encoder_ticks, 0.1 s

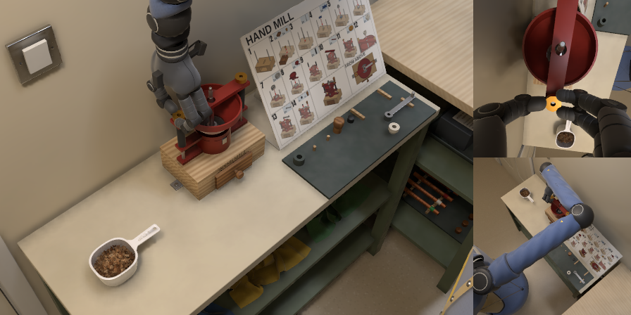R joints 109 26 -117 99 -69 13 -8, 792 -111 215, 1 0 -100, -98 18 -1, 15, tips 0 -20 158, 15 15 160, -15 18 160. Torso joints 711. Base. Camera 243 515 1095, 34 -53 -78, -84 -55 0
3293,2347,713,3178,1262,2197,1958,15,0,-20,158,15,15,160,-15,18,160,711,0,0,2048

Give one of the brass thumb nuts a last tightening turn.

3281,2353,732,3177,1245,2189,2088,0,0,-6,150,15,4,153,-15,2,152,711,0,0,2048
